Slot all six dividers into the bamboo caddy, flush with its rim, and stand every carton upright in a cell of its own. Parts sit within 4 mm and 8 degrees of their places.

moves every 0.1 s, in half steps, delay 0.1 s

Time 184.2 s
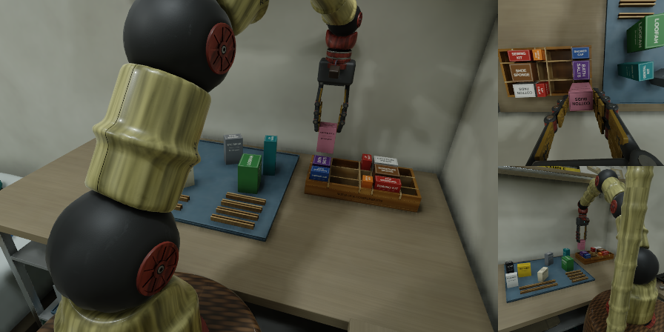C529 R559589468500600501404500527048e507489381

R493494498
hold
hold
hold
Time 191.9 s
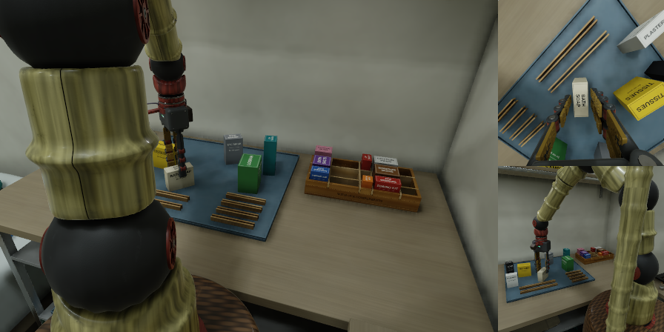C529 R452613446500600501449499586042e460475366

R501496497500500500484
hold
hold
hold
hold
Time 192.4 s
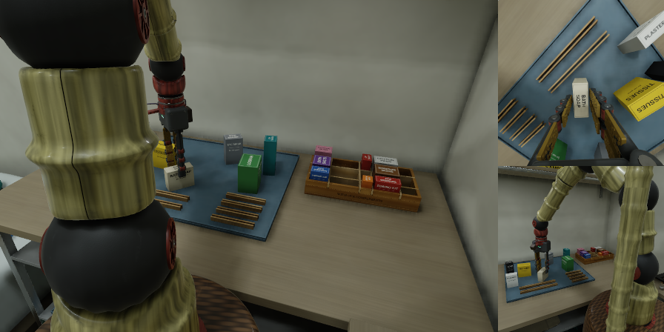C529 R452613445500600501449499586030e460474366

hold
hold
R502496499500500500496
hold
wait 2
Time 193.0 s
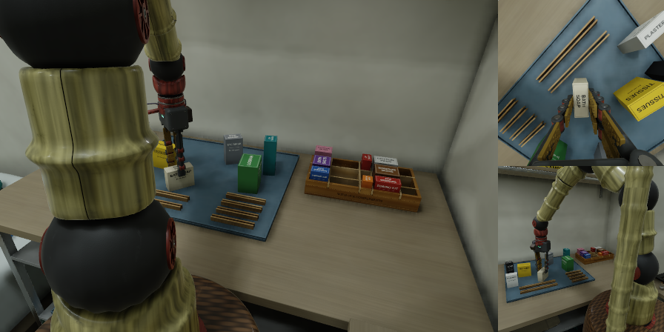C529 R452613446500600501449500586030e460475366

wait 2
R501472497
R505446496
R522414497500504500500
R549400494500510500500
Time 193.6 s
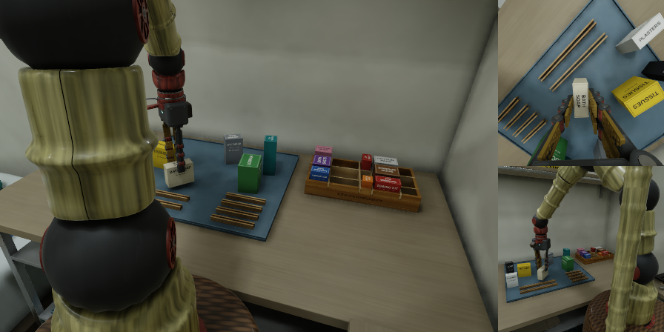C529 R454603445500600501450499587030e461471361

R587404494500518500500
R620426491498524501500
R638458491498526501500
R643482492499528498500
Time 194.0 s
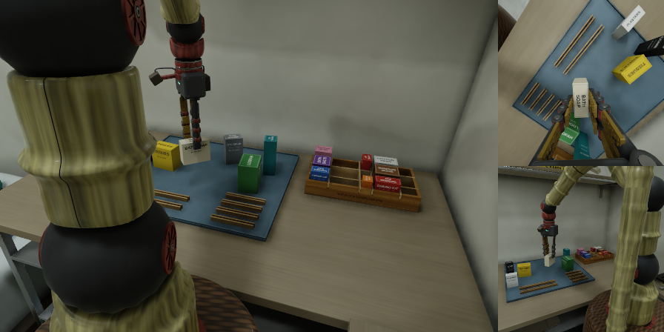C529 R476588444499600501464499593030e469466354

R642496490499528498500
R642498488499528498500
R642498488499528498500
R642498490501528497500
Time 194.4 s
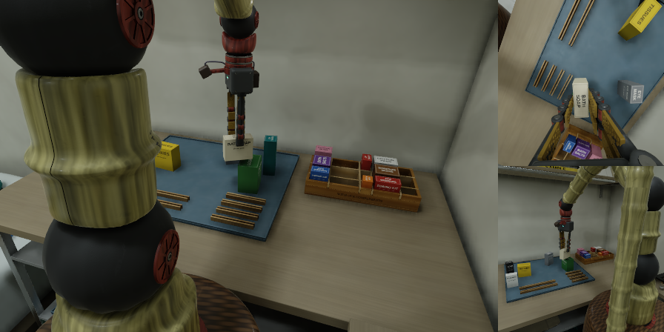C529 R501588443499600500481499598030e479467355

R643498492501528497500
R642498490499528498500
R642498490499530498500
R642498490499530496500
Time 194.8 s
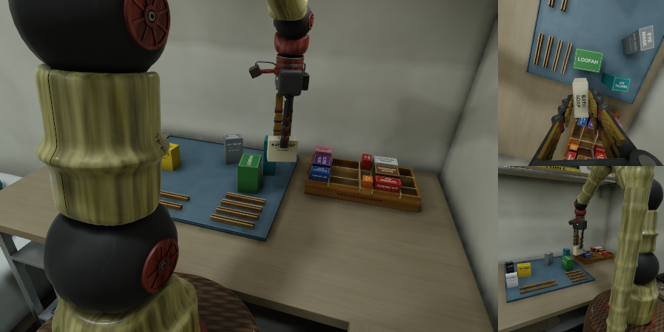C529 R534588441499600501504499600030e491470358

R640498489501528496500
R632498489501526497500
R611498490501522497500
R586500492499518498500
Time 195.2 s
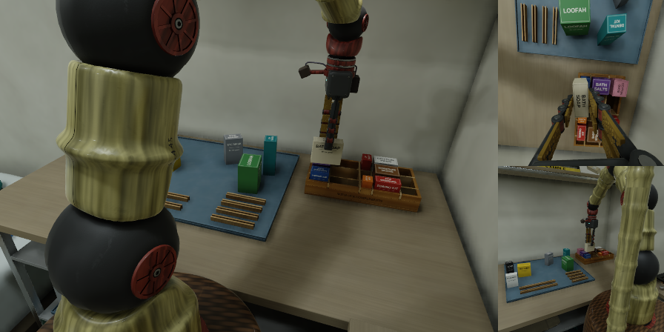C529 R562588439499600501522499597030e504476362

R547510497
R518518498499504498500
R502520499
R499518498
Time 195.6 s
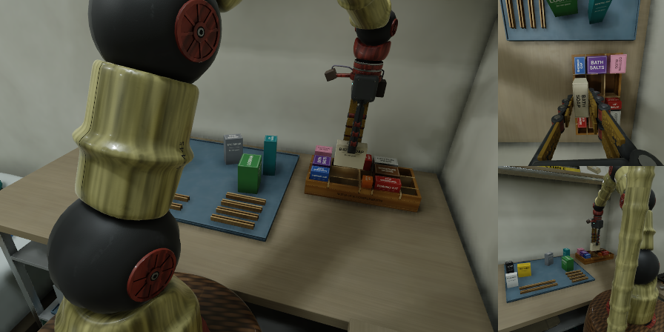C529 R568591439500600500527500596030e508479364

hold
R499502496
hold
hold
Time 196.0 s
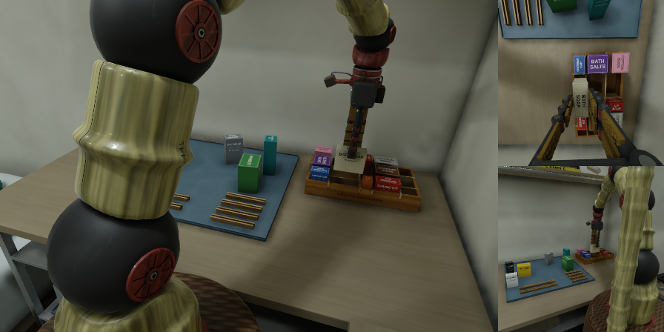C529 R568593439500600500527500596030e509480364

hold
hold
R496494499
R493494498
hold
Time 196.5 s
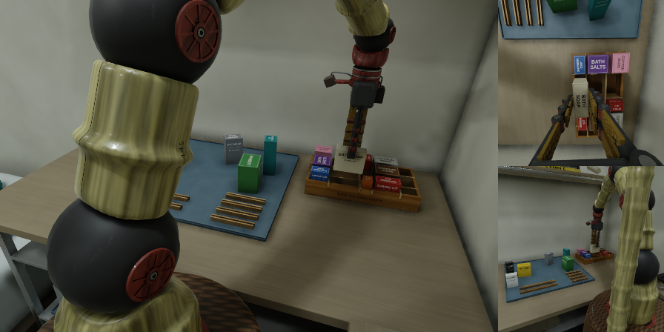C529 R568593439500600500527500596030e508479364

hold
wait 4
R497500499
R497506497
R497520497
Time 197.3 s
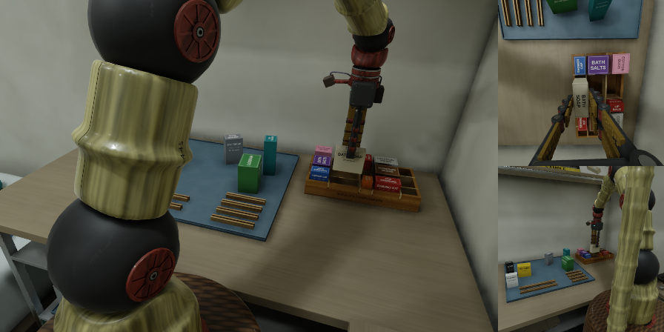C529 R568594439500600500527500596030e509480364

R497532497
R497542499
R497546499
R497548499
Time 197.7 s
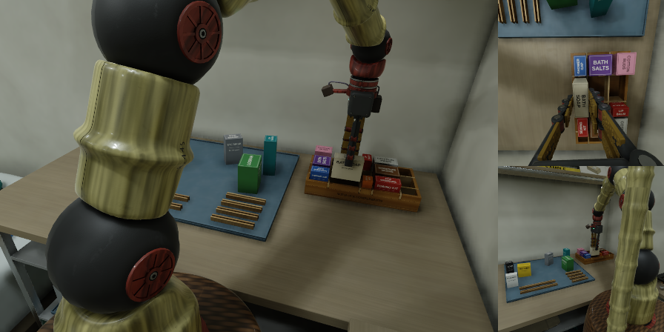C529 R568602439500600500527500596030e510483367

R497546497
R499538498
R497528497
R497512499
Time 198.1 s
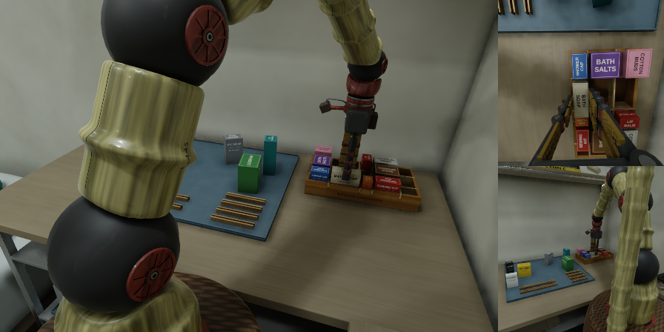C529 R568611439500600500527500596030e512486369

R497500499
hold
hold
R499498496502500499510
R499498496502500499504
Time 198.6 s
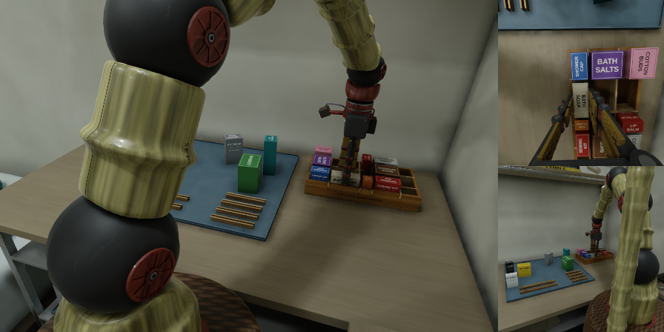C529 R568613439500600500527500596030e512487369

hold
R497498499
hold
hold
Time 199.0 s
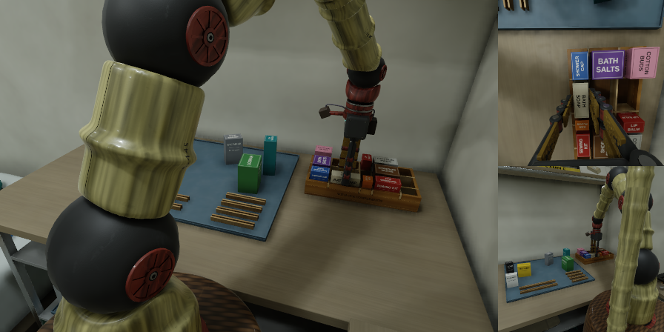C529 R568613439500600501527499596039e512487369

hold
hold
hold
R497474499
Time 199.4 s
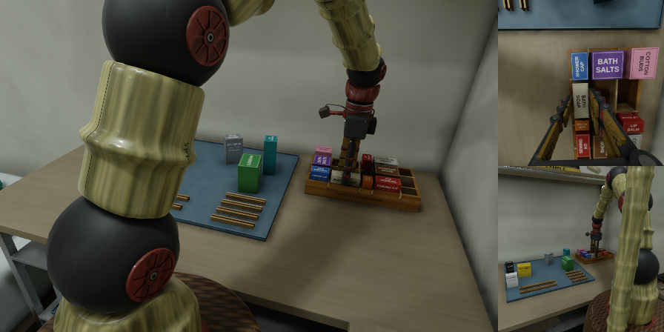C529 R568613439500600501527499596034e512487369

R494448500
R470420506
R441410512498502501520
R409416524499504498500
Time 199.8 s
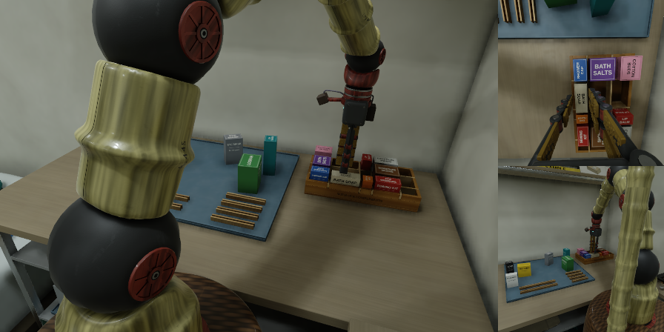C529 R560597441500600501528499596034e506480365

R384440531500504500500
R372470533498504501500
R372488533499504503500
R370498533501504502500
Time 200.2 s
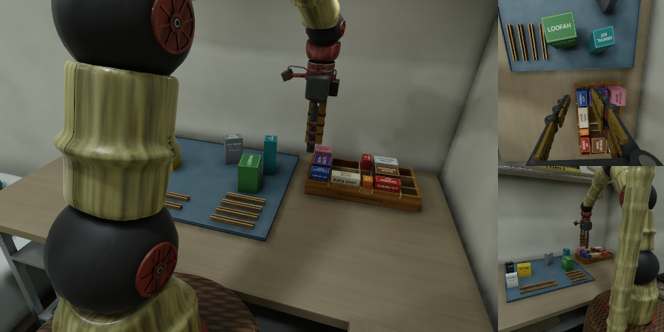C529 R534592448501600501531499595054e493474364

R370498533501504502500
R370496533501504502500
R370496533501504502500
R370498533501504502500
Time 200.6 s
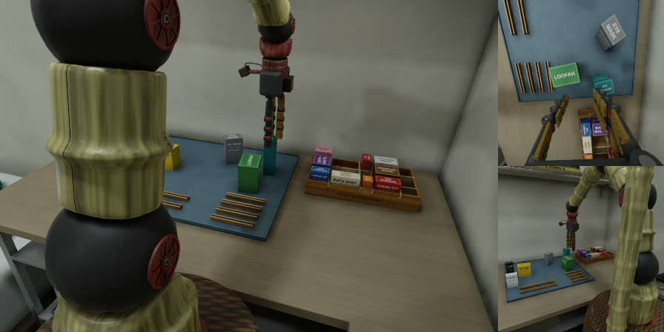C529 R510591454501600501533499594054e482472365

R370498533501504502500
R372498533501504502500
R372496535501504502500
R372498535501504502500
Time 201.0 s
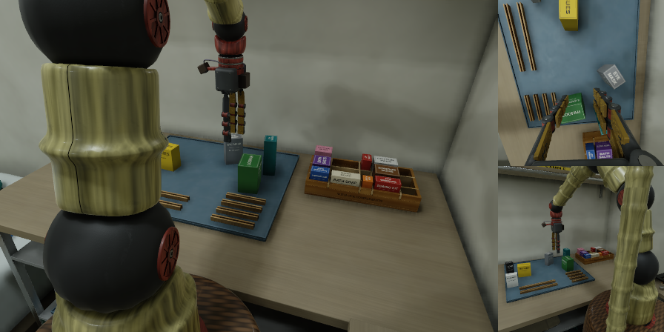C529 R479591463501600501536499593054e472473369

R372498535501504502500
R374498532501504502500
R376498531501504502500
R382502531501504502500
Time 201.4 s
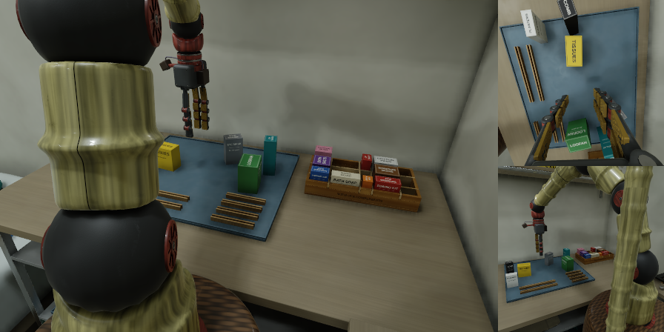C529 R456592469501600500539499592054e462476374

R392508530501504502500
R418524521
R447538512
R476536504
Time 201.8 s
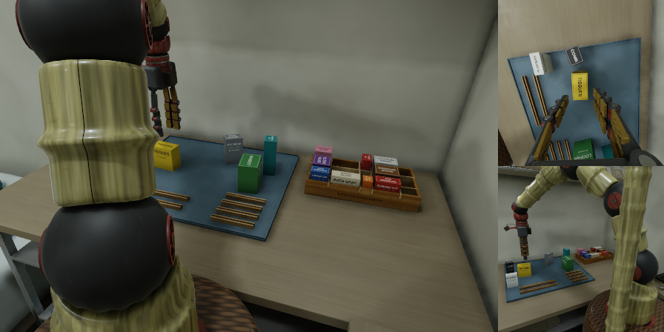C529 R437597474501600500540500592054e454481380

R494522500
R502506499
R503500497
hold
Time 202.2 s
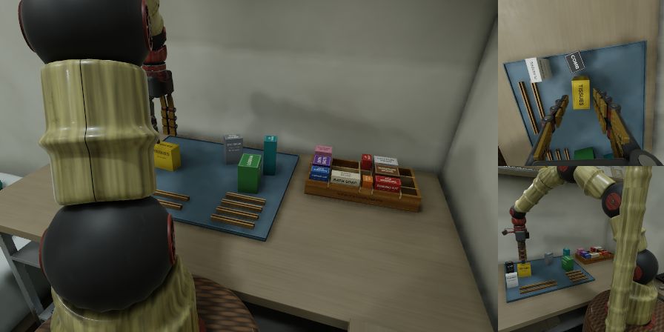C529 R436600474500600500540500592054e453483382

hold
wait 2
R504496499
R508496497
hold
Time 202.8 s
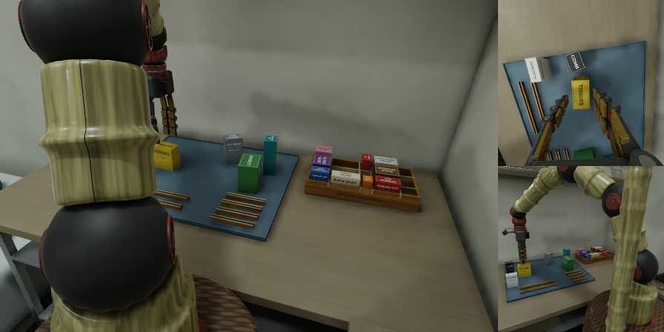C529 R437600474500600500540500592054e453483382

hold
hold
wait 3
R501504497
R501516497
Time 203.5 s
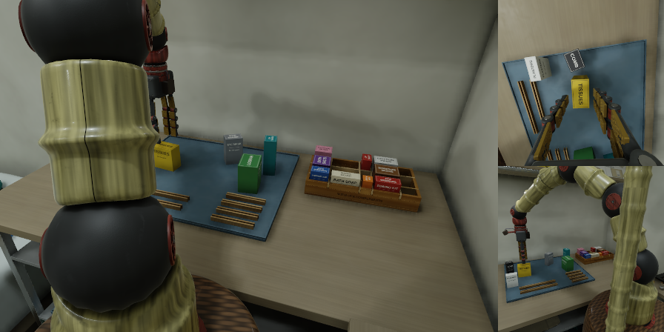C529 R437601474500600500540499592054e453483382

R499530496
R499538498
R501532497
R503520497
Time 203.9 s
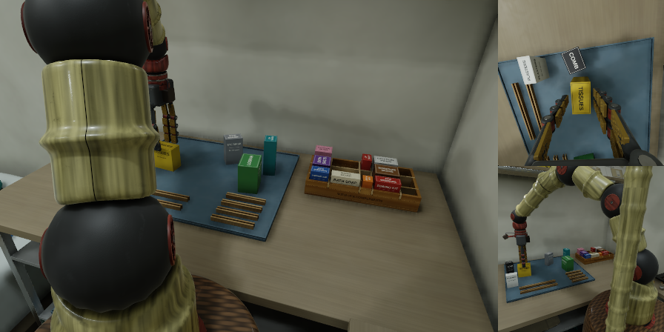C529 R436608474500600500540500592054e453486384

R503506497
hold
hold
R502498499500502500484
hold
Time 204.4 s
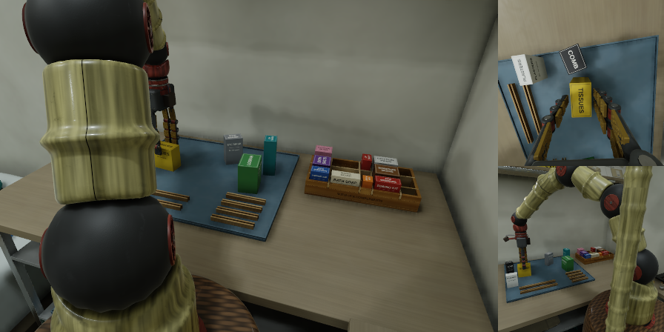C529 R437609474500600500540500592054e453486385

R501496497
hold
hold
hold
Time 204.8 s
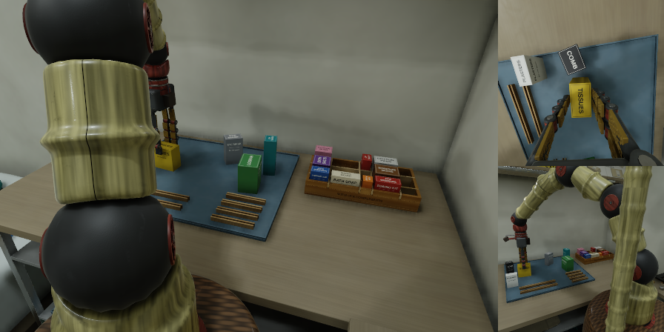C529 R437609474500600500541500591042e453486385

hold
hold
R502474499
R507448502
R528416514503498501500
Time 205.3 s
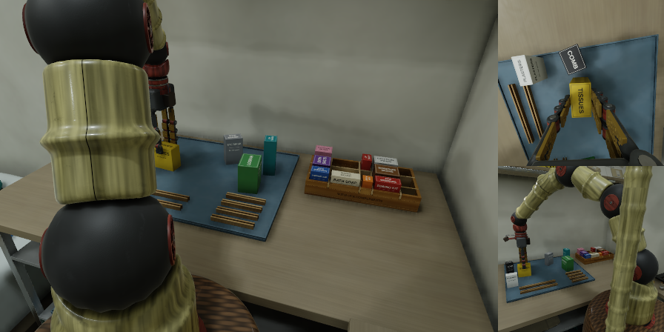C529 R437605475500600500541499591041e453485383

R555402526
R586402541500498500500
R606418546498498501500
R616450543498496501500
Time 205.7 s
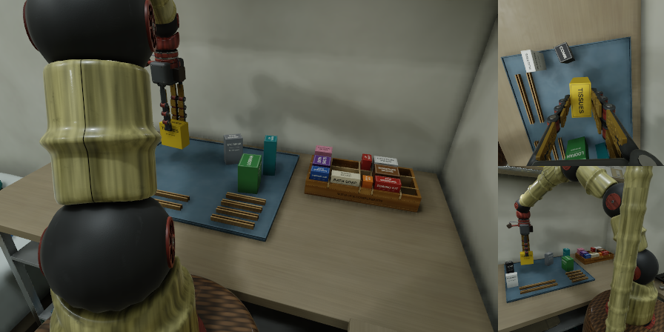C529 R450588481500600501540499592041e461481383

R616478537
R616494524501496497500
R616494518
R614496508501496497500
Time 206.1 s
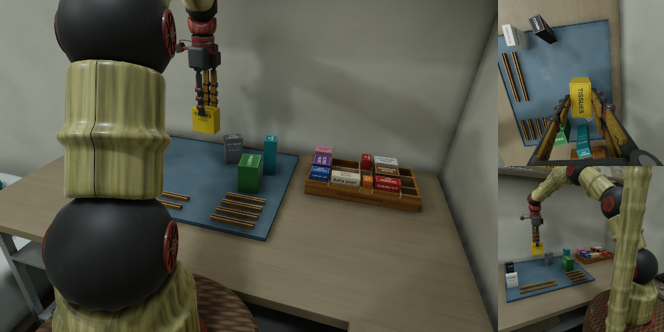C529 R474584488500600500537500593041e471485387

R613498502
R613498496500496500500
R613496491
R613496485502496499500
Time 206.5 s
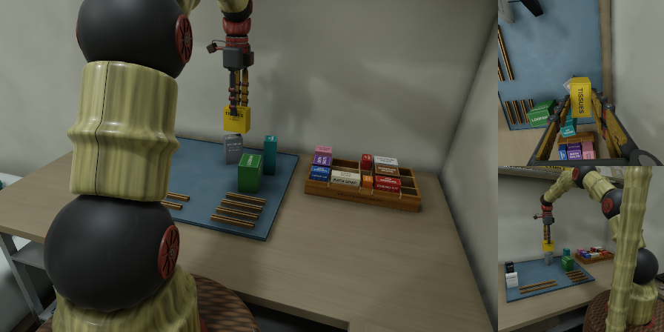C529 R498583489499600500535500594041e481487388

R611498478
R609496474499496498500
R610496469
R609496466499496498500
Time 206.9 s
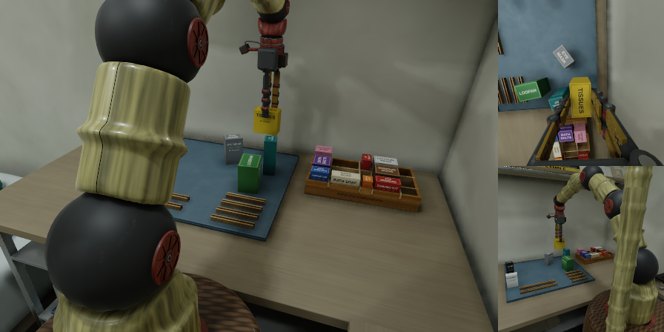C529 R524584484500600501532500595041e492488387

R607496462
R608496457500496500500
R607498455
R607498454499498498500
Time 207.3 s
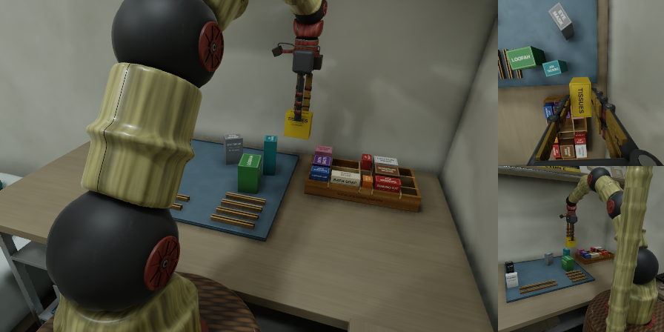C529 R548584476499600501530500595041e502489384

R605496454501496497500
R601494455
R591496457499498498500
R569496466499498498500
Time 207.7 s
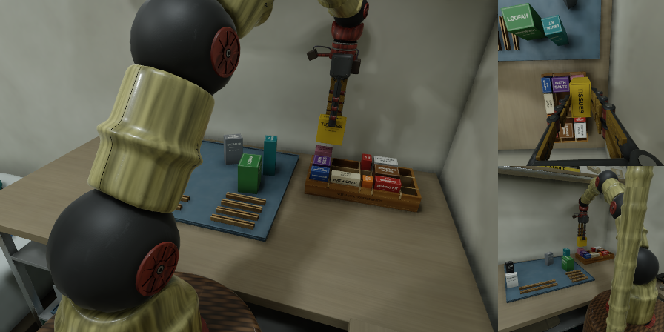C529 R567584468499600501528499596041e512491380

R543496477
R517502488
R503508495
R497514497
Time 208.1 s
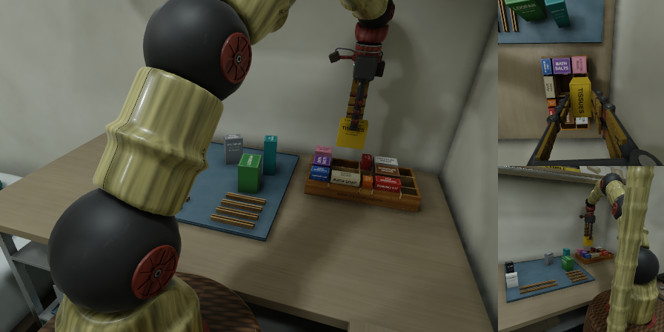C529 R576584464500600501527499596041e515493380

R497514497
R497508499
hold
hold
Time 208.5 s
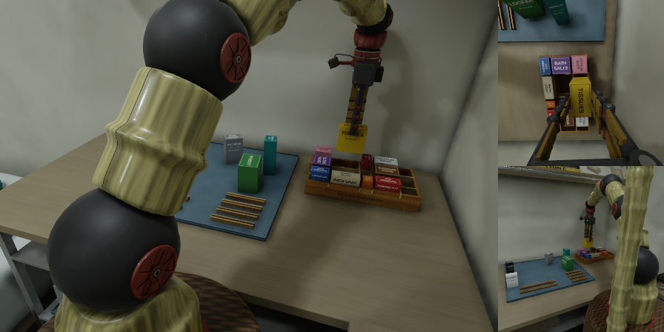C529 R576587464500600501527499596041e516493380

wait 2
R497496497
R495496497
R493496498
hold
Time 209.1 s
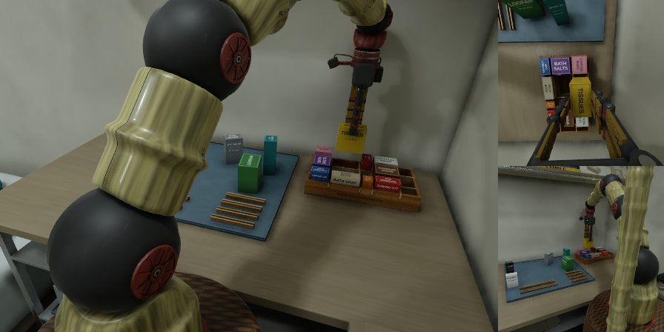C529 R575587464500600501527499596041e515493380

hold
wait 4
R496498495
R496504495
R498516494
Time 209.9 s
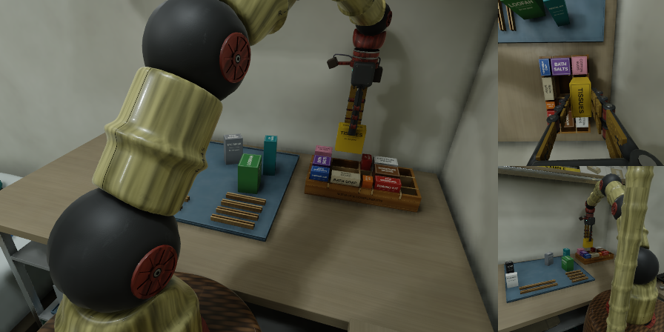C529 R575588464500600501527499596041e515493380

R499528496
R497538499
R497542499
R497544499
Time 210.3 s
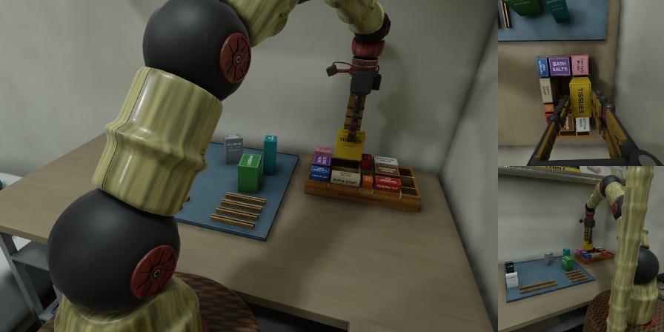C529 R575595464500600501527499596041e516496381

R497542499
R497540497
R497540497
R497534497
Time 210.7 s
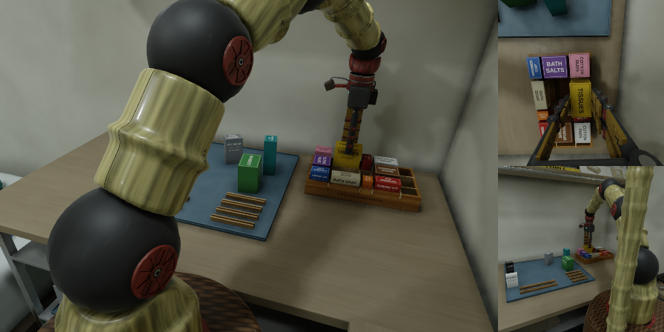C529 R575605464500600501527499596041e517499383

R497522499
R497508499
hold
hold
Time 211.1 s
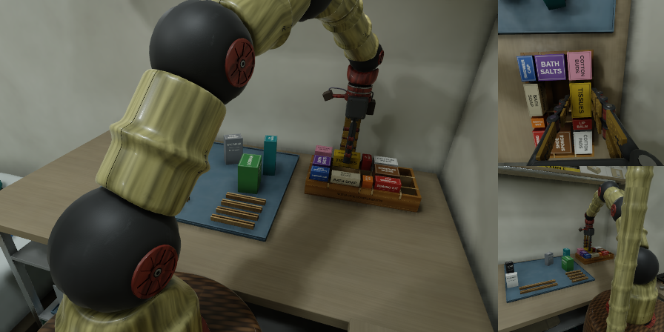C529 R575609464500600501527499596041e518500383

R499496498500500500510
R499496498500500500504
hold
hold
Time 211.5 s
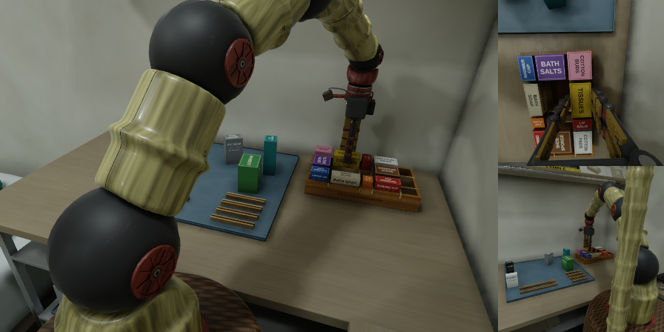C529 R575609464500600501527499596041e518500384

hold
hold
hold
hold
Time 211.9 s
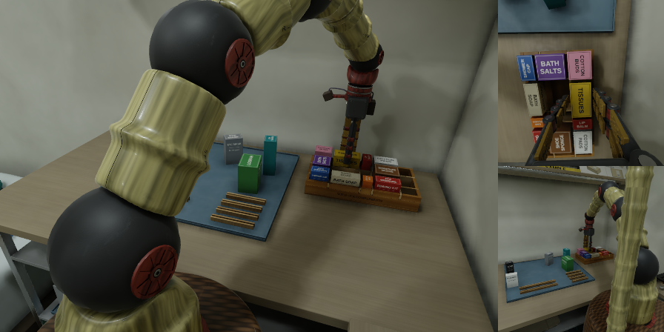C529 R575609464500600501527499596047e518500384

hold
hold
hold
R497474499
R495448497
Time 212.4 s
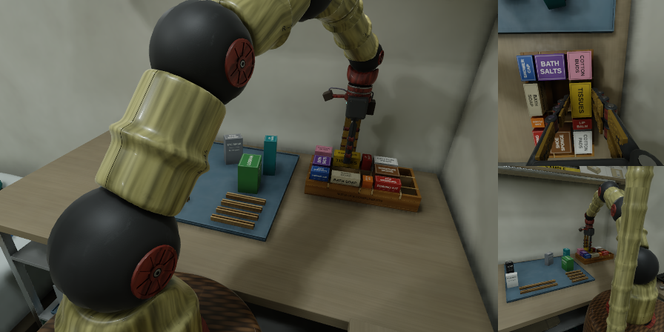C529 R575608464500600501527499596045e518500383

R480422498
R456416494500500500491
R420434495
R387462491
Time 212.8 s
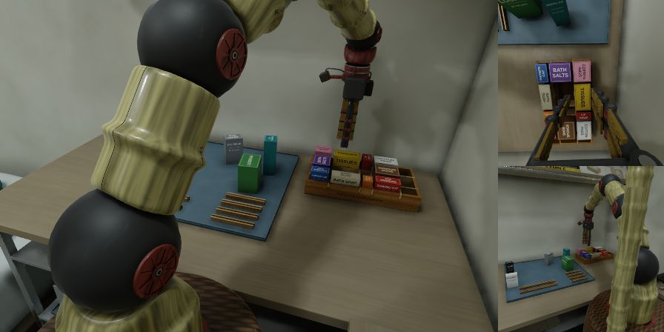C529 R566593463501600502527498596045e511490379

R367486492
R363492493498502501500
R364496491499502503500
R367496492
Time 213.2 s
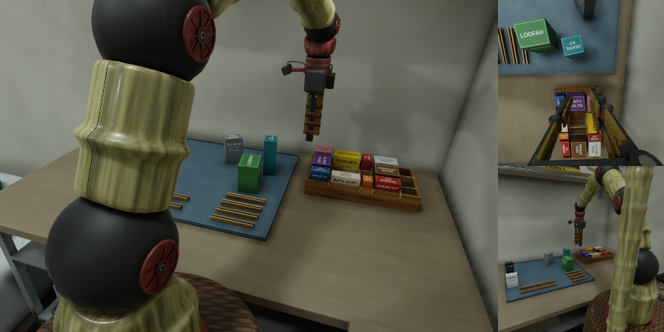C529 R538592462501600501528499596036e496481374

R364496491
R362498492
R363498493
R365496493501502502500
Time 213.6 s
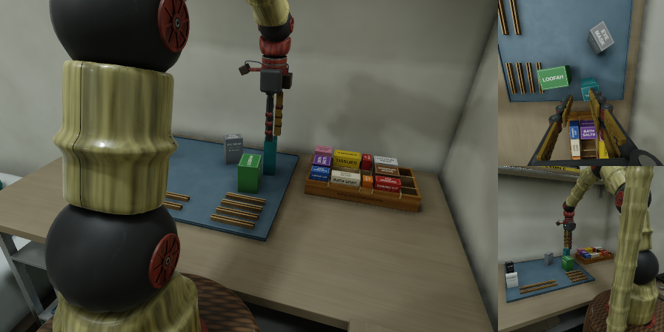C529 R510592461501600501528499596036e483475370

R364496491
R366496490
R367496492
R367498494499502503500
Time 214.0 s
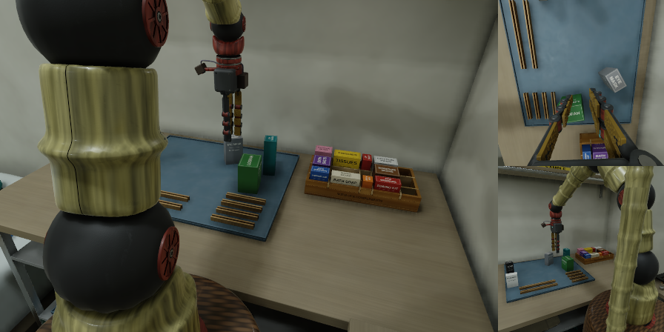C529 R481592459501600501529499596036e472472366

R365498495
R365498493
R367498492
R367498492501502502500
